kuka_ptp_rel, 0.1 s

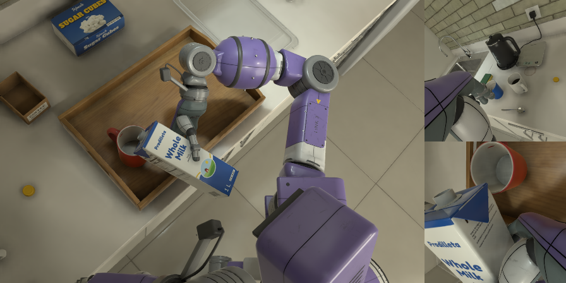R joints 115 107 -71 114 -33 90 -100, 306 -298 1053, -23 97 -8, 30 0 -95, 62, tips 16 9 124, 20 86 125, 4 86 125, -13 86 122. L joints 164 13 -66 85 92 -115 74, 420 -24 1268, 0 0 -100, -100 0 0, 96, tips 15 12 123, 21 -106 124, 4 -106 125, -13 -107 122. Torso joints 329. Camera 390 -21 1868, -16 -37 -92, -99 -1 17

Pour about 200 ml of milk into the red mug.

R: PTP_REL {A1 -0.65, A2 -0.29, A3 -0.48, A4 -0.50, A5 0.32, A6 0.35, A7 0.42}
R: GRIP(47.1)
